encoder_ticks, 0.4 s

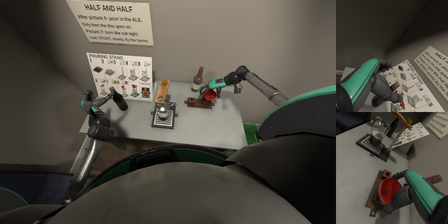R joints 20 50 -25 64 94 -63 -81, 447 -396 110, 0 0 -100, 49 87 0, 96, tips 15 -11 123, 23 104 125, 7 106 126, -10 40 66, -22 39 60. L joints -19 22 -19 123 126 49 -30, 460 208 292, 91 -33 -27, -35 -94 0, 88, tips 15 5 124, 21 -98 126, 4 -98 125, -13 -98 121, -28 -97 106. Torso joints 412. Base. Head -14 60. Camera 67 -16 703, 47 -12 -87, -24 -97 0
2275,2621,1760,2772,3120,1327,1128,96,15,-11,123,23,104,125,7,106,126,-10,40,66,-22,39,60,1835,2297,1833,3447,3483,2602,1704,88,15,5,124,21,-98,126,4,-98,125,-13,-98,121,-28,-97,106,412,0,0,2048,1891,2735

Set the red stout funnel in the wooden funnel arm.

2275,2621,1760,2773,3120,1328,1128,89,15,-4,125,23,99,126,7,102,126,-10,40,66,-22,39,60,1835,2297,1833,3447,3483,2602,1704,88,15,4,124,21,-97,125,4,-99,125,-13,-98,121,-28,-98,106,412,0,0,2048,1892,2733
